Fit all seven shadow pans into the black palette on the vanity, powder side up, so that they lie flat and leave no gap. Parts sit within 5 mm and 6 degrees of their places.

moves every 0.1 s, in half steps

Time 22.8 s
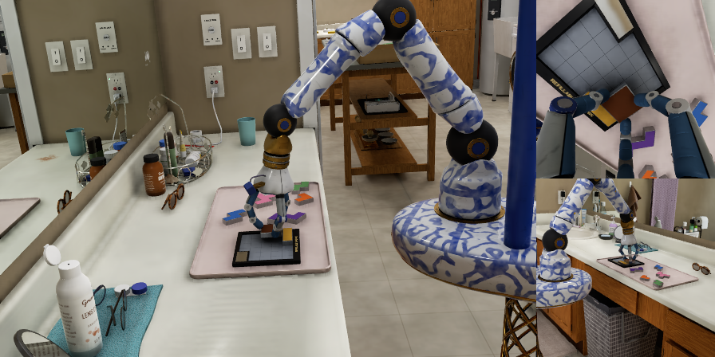C519 R495634561482598500461492592044t500466646i519511644m471517646e570524573

R500508500
R500508502
R502508502
R502506502
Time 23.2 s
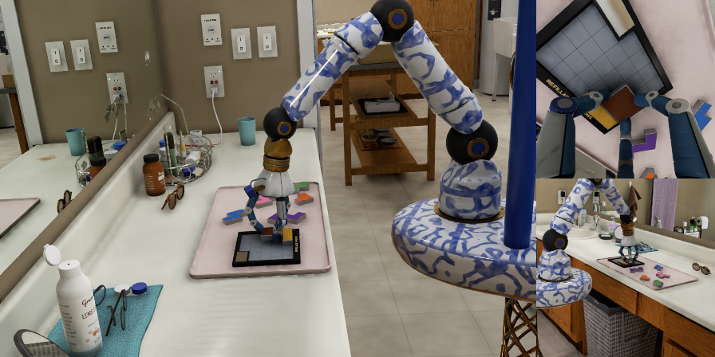C519 R495635561482598500461492592044t500466646i519511644m471517646e569524573

R502504502
Rt500505499m504494498
Rt500501500m500500501
Rt500499500i501501500m499500500
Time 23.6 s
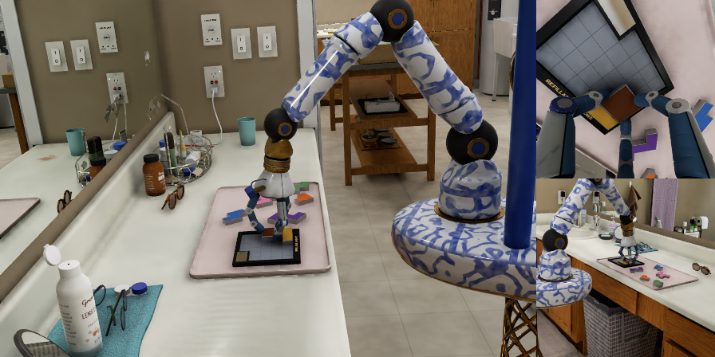C519 R495636561482598501461492592045t500465647i519512644m471518646e569524574

Rt500499500i502501500m498501500
Rt500498500i503501500m498501500
Rt500498499i503502500m497501500
Rt500496499i503502500m495502500
